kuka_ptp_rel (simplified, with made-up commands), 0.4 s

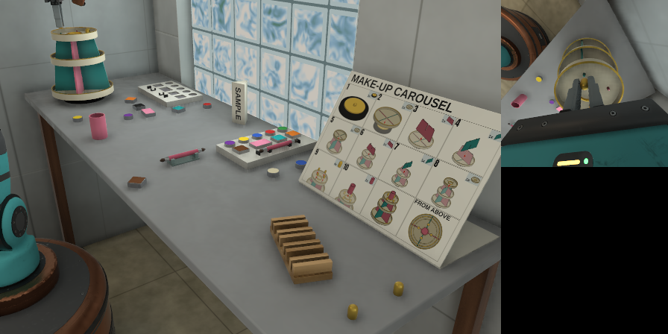R joints -32 6 86 0 88 82, 613 351 268, 0 0 -100, 76 65 0, 14. Base. Camera -443 -1094 516, 76 48 -43, 54 -84 0

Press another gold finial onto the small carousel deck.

PTP_REL {A1 -0.40, A2 -0.12, A3 1.19, A4 0.00, A5 -1.07, A6 0.40}
GRIP(0.4)
